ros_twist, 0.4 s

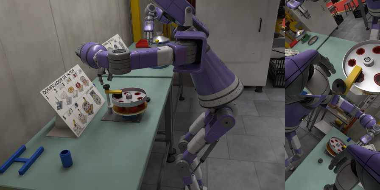R 330 -327 332, 0 0 -100, 0 100 0, 36, tips 15 21 124, 24 72 125, 6 72 125, -10 40 66. L 509 122 224, 1 0 -100, 37 93 0, 46, tips 16 -16 124, 23 -77 125, 6 -77 125, -10 -40 65. Base. Camera -14 1273 713, 24 -87 -43, -97 -23 -8

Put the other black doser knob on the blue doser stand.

right_twist: {linear: {x: 0.000, y: 0.000, z: 0.000}, angular: {x: 0.00, y: 0.00, z: 0.00}}
right_gripper: {position: 0.036}
right_thumb: {thumb_x: 0.000, thumb_y: 0.000, thumb_z: 0.000}
right_index: {index_x: 0.000, index_y: 0.000, index_z: 0.000}
right_middle: {middle_x: 0.000, middle_y: 0.000, middle_z: 0.000}
right_ring: {ring_x: 0.000, ring_y: 0.000, ring_z: 0.000}
left_twist: {linear: {x: -0.130, y: 0.152, z: 0.097}, angular: {x: 0.01, y: 0.00, z: 0.27}}
left_gripper: {position: 0.045}
left_thumb: {thumb_x: -0.003, thumb_y: -0.002, thumb_z: 0.000}
left_index: {index_x: 0.000, index_y: 0.000, index_z: 0.000}
left_middle: {middle_x: 0.000, middle_y: 0.000, middle_z: 0.000}
left_ring: {ring_x: 0.000, ring_y: 0.000, ring_z: 0.000}
cmd_vel: {linear: {x: 0.000, y: 0.000}, angular: {z: 0.000}}
